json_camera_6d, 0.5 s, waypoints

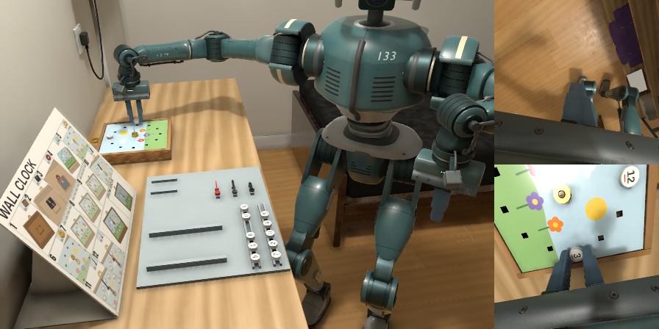R -365 -152 1479, 2 85 52, -99 9 -10, 18. L 367 95 868, 3 85 53, -83 -27 48, 0. Base. Camera 690, -3 -85 -52
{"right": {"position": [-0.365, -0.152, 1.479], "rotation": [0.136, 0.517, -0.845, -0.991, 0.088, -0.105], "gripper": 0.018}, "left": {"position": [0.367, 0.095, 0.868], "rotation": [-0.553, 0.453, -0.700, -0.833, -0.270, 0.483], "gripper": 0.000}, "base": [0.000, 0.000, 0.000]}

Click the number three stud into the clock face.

{"right": {"position": [-0.365, -0.147, 1.482], "rotation": [0.136, 0.519, -0.844, -0.991, 0.089, -0.104], "gripper": 0.000}, "left": {"position": [0.367, 0.096, 0.868], "rotation": [-0.553, 0.453, -0.700, -0.833, -0.270, 0.483], "gripper": 0.000}, "base": [0.000, 0.000, 0.000]}
